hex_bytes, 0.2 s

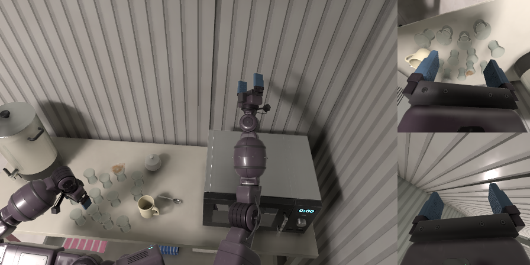R 206 718 903, 3 -54 84, -43 75 50, 94. L -513 1111 593, 0 100 0, -88 0 47, 94. Camera 1362, 0 75 66, 100 0 0

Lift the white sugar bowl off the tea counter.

68B9EB7B65F45E558F000800800800800800800000
